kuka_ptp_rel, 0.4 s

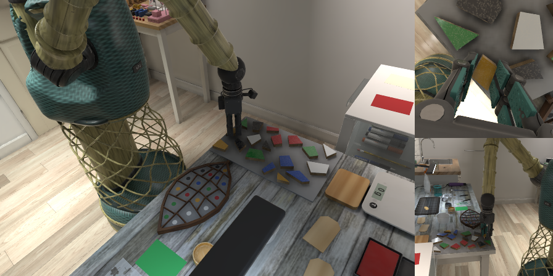R joints 137 9 24 119 -49 -31 37, 619 -80 40, 0 0 -100, 34 -94 0, 31. Torso joints 531. Camera 868 -811 668, -34 68 -65, 93 36 -10

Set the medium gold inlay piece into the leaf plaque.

PTP_REL {A1 1.12, A2 0.82, A3 0.76, A4 0.04, A5 0.76, A6 -1.60, A7 -0.63}
GRIP(24.7)
SET_torso({t1 -1.1})
